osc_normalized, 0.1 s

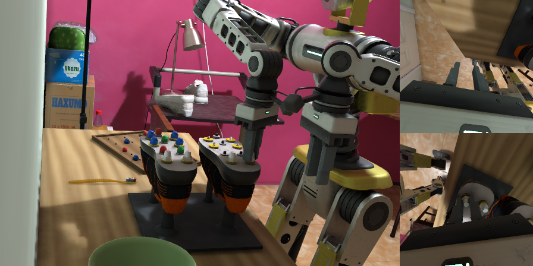R 318 105 990, 0 0 -100, 87 49 0, 16. L 330 359 1047, 0 0 -100, -14 -99 0, 30. Base. Camera 892 1043 1350, -41 -87 -28, -91 39 12

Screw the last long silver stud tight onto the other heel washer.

[0.000, 0.000, 0.000, 0.000, 0.000, 0.000, 0.89, 0.000, 0.000, 0.000, 0.000, 0.000, 0.000, 0.45, 0.000, 0.000, 0.000]
